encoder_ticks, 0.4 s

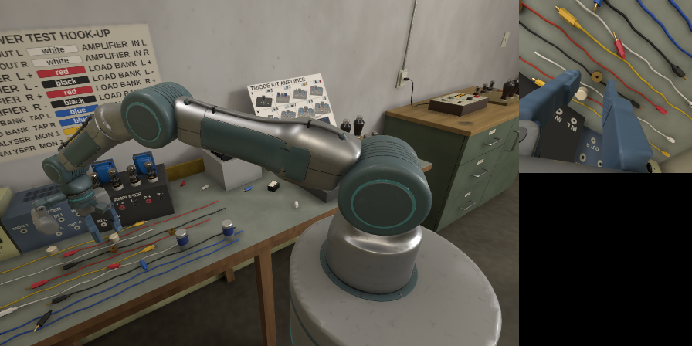R joints -22 70 49 0 61 21, 720 285 61, 0 0 -100, -3 100 0, 40. Torso joints 253. Base. Camera -69 385 589, 61 -63 -49, -74 -67 -7
1793,2848,2603,2048,2738,2285,40,253,0,0,2048

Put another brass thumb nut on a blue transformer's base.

1787,2897,2568,2045,2720,2320,40,253,0,0,2048
